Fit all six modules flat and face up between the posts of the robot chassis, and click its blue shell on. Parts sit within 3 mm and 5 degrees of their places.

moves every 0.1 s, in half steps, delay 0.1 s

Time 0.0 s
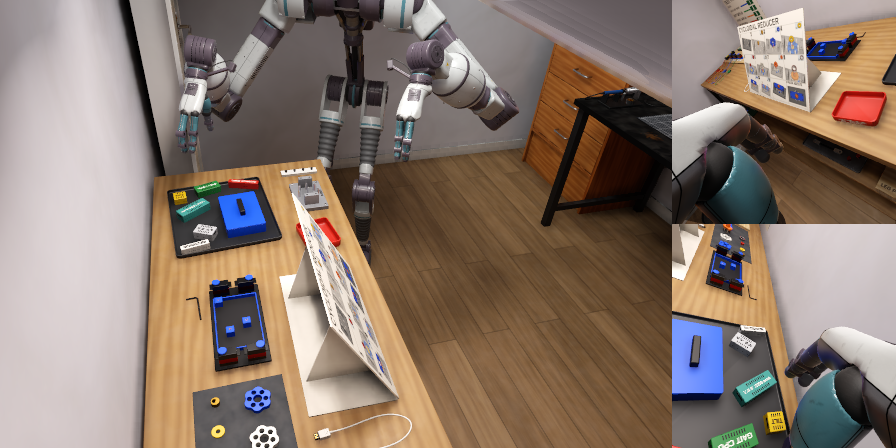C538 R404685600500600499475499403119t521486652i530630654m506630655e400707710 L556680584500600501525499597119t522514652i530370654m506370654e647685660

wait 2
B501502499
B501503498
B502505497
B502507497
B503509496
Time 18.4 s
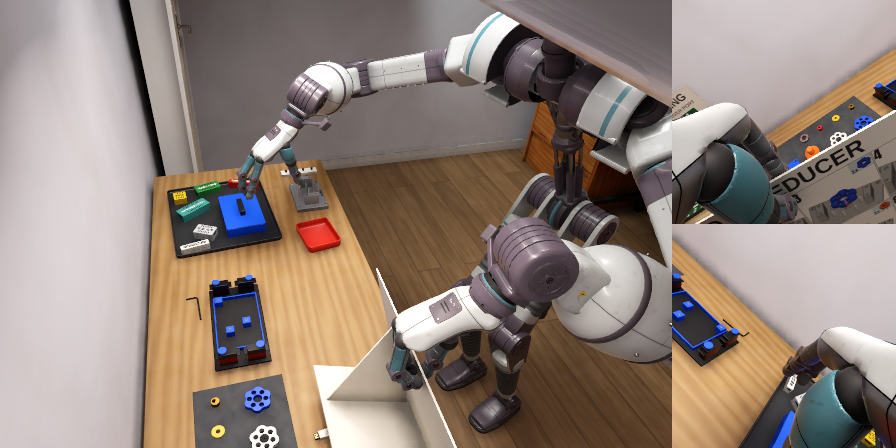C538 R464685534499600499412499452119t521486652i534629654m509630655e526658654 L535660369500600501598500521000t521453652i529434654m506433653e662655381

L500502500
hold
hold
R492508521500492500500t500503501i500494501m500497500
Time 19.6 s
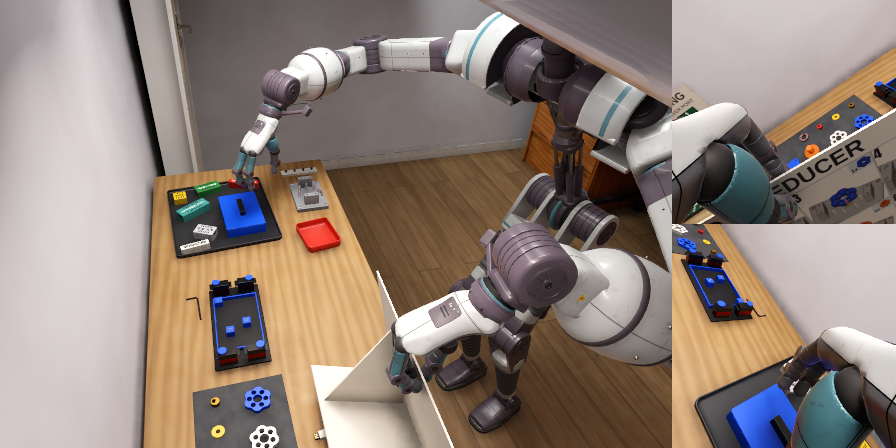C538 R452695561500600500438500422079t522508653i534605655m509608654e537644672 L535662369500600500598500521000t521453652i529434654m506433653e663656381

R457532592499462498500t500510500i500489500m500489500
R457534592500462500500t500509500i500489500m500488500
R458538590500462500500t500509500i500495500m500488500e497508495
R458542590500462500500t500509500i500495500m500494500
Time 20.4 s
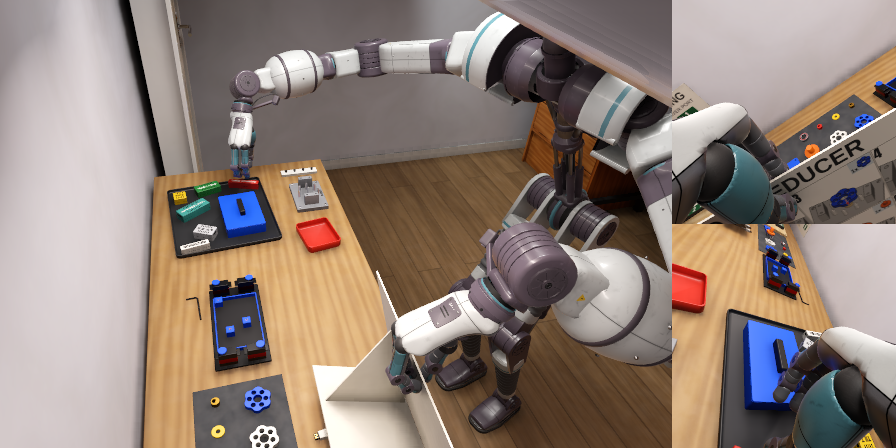C538 R436710595500600499483499401039t522528654i534587655m509588655e537647672 L535662369500600500598500521000t521453652i529434654m506433653e663656381

R489546524502490499500t500508498i500496499m500497499
R496530509t499496501i500504501m500503501
R499510502
Ri500503501
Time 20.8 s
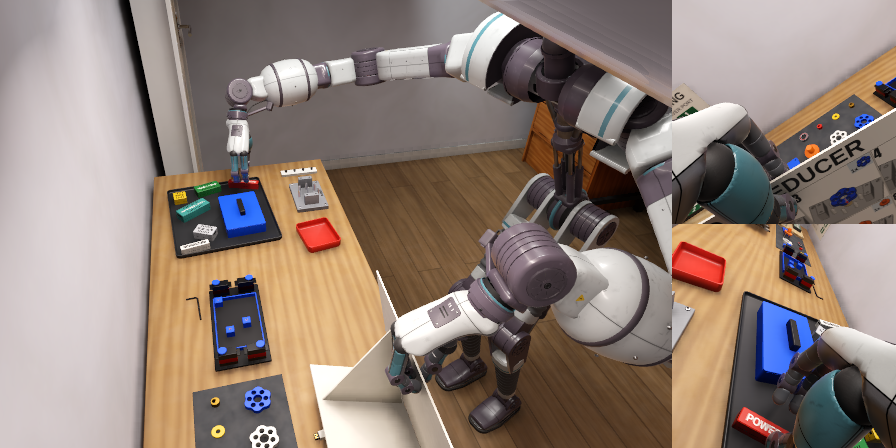C538 R433719602501600499492499400030t522533652i533583654m509584654e535653667 L535662369500600500598500521000t521453652i529434654m506433653e663656381

Li500507497m500502499
hold
R499510502t500504500i500496500m500497500
R498524506500498500500t500507500i500493500m500493500
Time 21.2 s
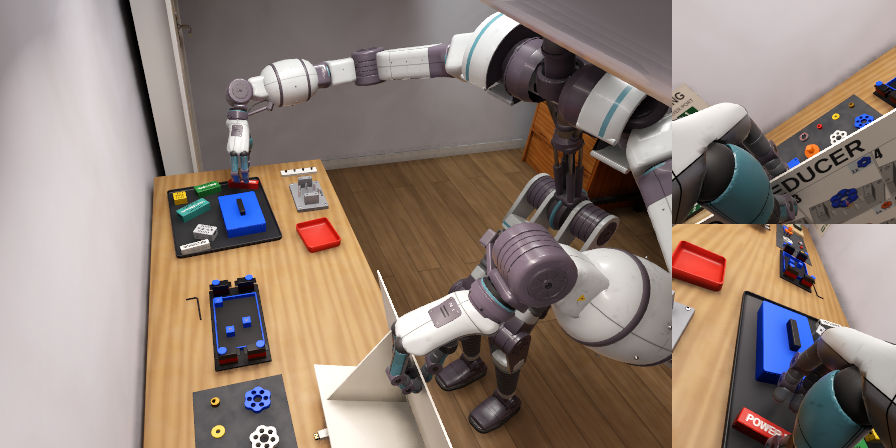C538 R433719602500600500492500400037t521529653i533586655m509586654e535653667 L535662369500600500598500521000t521453652i529435654m505433653e663656381

R498536508t500510500i500490500m500490500
R498538506t500511500i500489500m500489500
R499528502t500509500i500494500m500495500
R500514500t500503500i500495500m500495500
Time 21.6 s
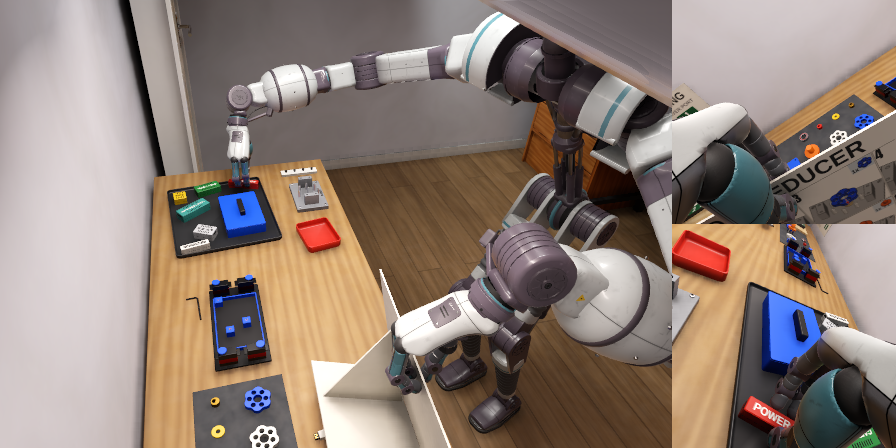C538 R433726603501600500493500400016t521539653i534575655m509576655e535655665 L535662369500600500598500521000t521453652i529435654m505433653e663656381

Rt501502499i500498499m500499499
Rt501507497i499496498m500497498
Rt501511496i499495497m500496497
Ri499495498m500496498
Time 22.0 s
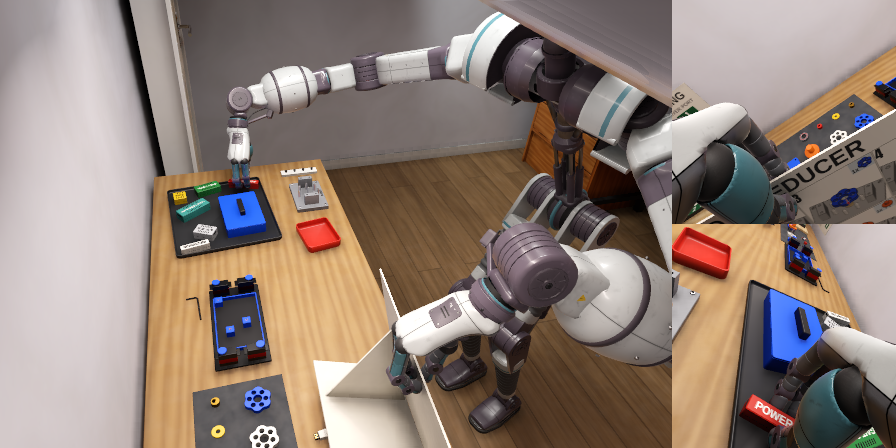C538 R433727603500600500493500400015t521539653i534574655m509575654e535656665 L535662369500600500598500521000t521453652i529435654m505433653e663656381

Rt501511497i499494498m500495498
R500496500i499494499
R500474500e499480510
R501446496
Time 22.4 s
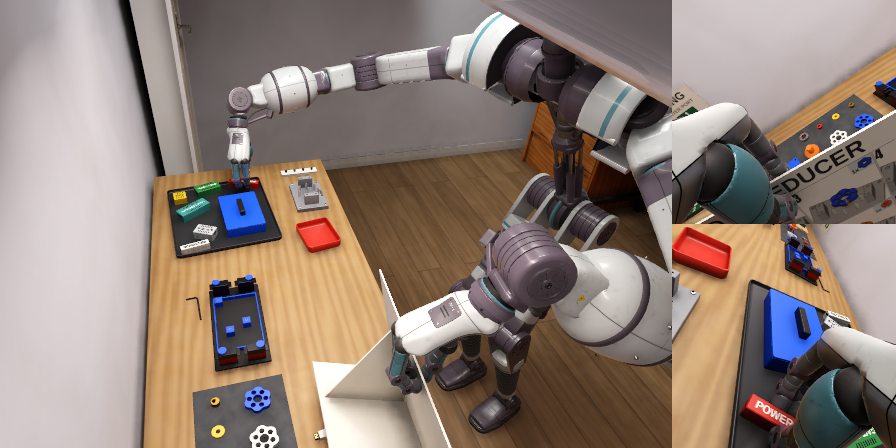C538 R433726603501600500493500400014t521540653i534574655m509575654e535656665 L535662369500600500598500521000t521453652i529435654m505433653e663656381

R501426473500506500500
R503426441500514500500
R505446410500522500500
R505468394500526500500
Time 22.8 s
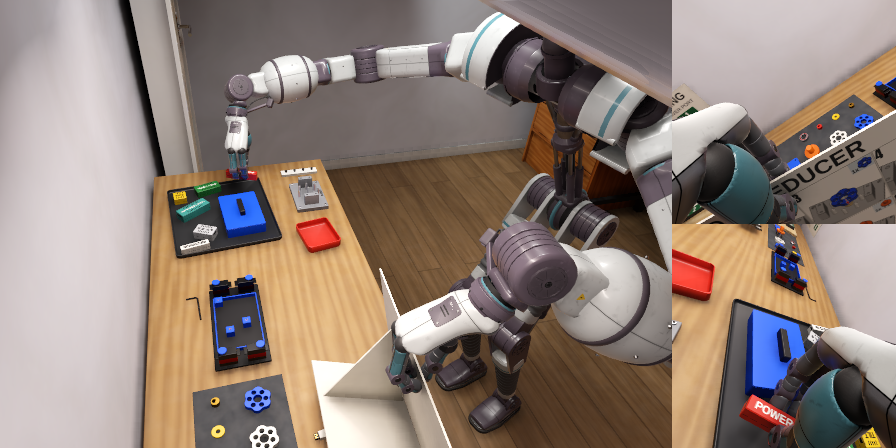C538 R433713595500600501487501401014t521540653i534574655m509575654e534651667 L535662369500600500598500521000t521453652i529435654m505433653e663656381

R504484383500528500500
R505490381498528501500
R506496382498528501500
R506500384499528502500e477520463
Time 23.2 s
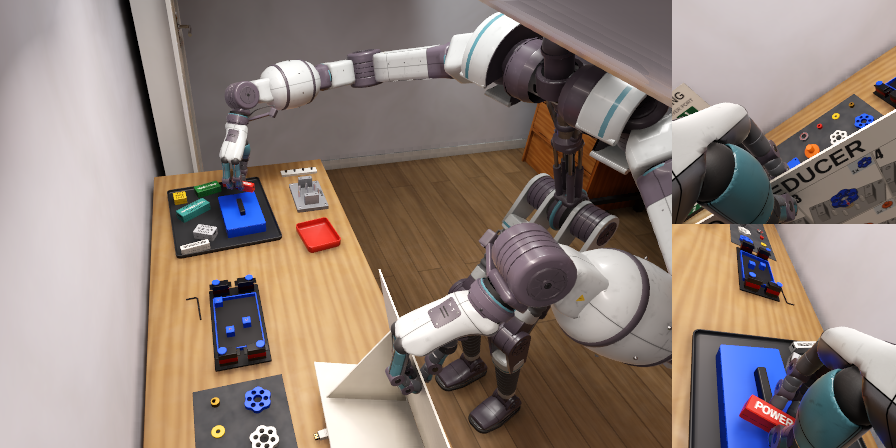C538 R434709575501600501470501405014t521540653i534574655m509575654e531653664 L535662369500600500598500521000t521453652i529435654m505433653e663656381

R506502384499528502500
R504502381499528502500
R505502381499528502500 L500498500
R506502382500528500500
